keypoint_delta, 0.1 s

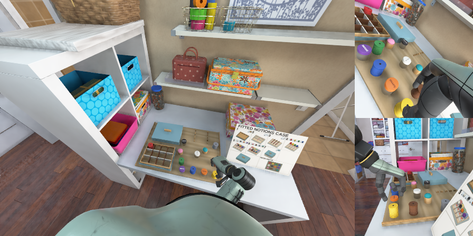R 241 777 288, 0 100 1, -20 -1 98, 32, tips 19 21 148, 20 92 150, 8 52 89, -13 48 80. Base. Head 33 46. Camera 877, 0 72 70, 100 0 0

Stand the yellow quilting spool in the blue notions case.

R514503495500499502503501493t500500500i499499500m500500500r500501500 B500500500
